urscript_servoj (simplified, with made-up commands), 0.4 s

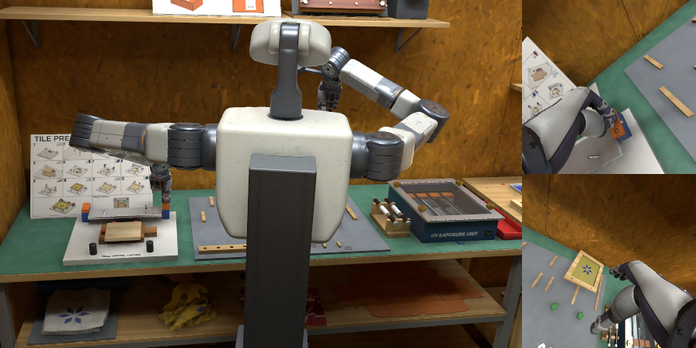R joints 91 33 -67 97 -119 95 -124, 604 -128 408, 1 0 -100, 100 0 1, 96, tips 15 -12 123, 21 106 124, 4 106 125, -13 107 122, -28 104 102. L joints 79 62 -109 90 44 -39 69, 597 396 82, 2 0 -100, -98 -21 -2, 0, tips 14 -44 123, 22 -49 125, 6 -49 124, -10 -42 56, -22 -42 51. Torso joints 821. Base. Camera -1159 2 869, 93 3 -36, 5 -100 4
right: servoj([1.5813, 0.5830, -1.1665, 1.6978, -2.0836, 1.6497, -2.1559])
right: rq_move(0)
right: set_thumb([0.015, -0.012, 0.123])
right: set_index([0.021, 0.106, 0.124])
right: set_middle([0.004, 0.106, 0.125])
right: set_ring([-0.013, 0.107, 0.122])
right: set_little([-0.028, 0.104, 0.102])
left: servoj([1.3814, 1.0832, -1.8943, 1.5727, 0.7661, -0.6852, 1.2086])
left: rq_move(255)
left: set_thumb([0.014, -0.044, 0.123])
left: set_index([0.022, -0.049, 0.125])
left: set_middle([0.006, -0.049, 0.124])
left: set_ring([-0.010, -0.042, 0.056])
left: set_little([-0.022, -0.042, 0.051])
set_torso([0.821])
set_base([0.000, 0.000, 0.0000])

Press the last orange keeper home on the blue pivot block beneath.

right: servoj([1.5846, 0.5716, -1.1691, 1.6778, -2.0843, 1.6480, -2.1638])
left: servoj([1.3733, 1.0753, -1.8979, 1.5639, 0.7789, -0.6897, 1.1972])
left: set_thumb([0.015, -0.039, 0.123])
left: set_index([0.024, -0.059, 0.126])
left: set_middle([0.006, -0.057, 0.125])
left: set_ring([-0.010, -0.040, 0.064])
left: set_little([-0.021, -0.040, 0.055])
set_torso([0.819])
set_base([0.000, 0.000, -0.0001])
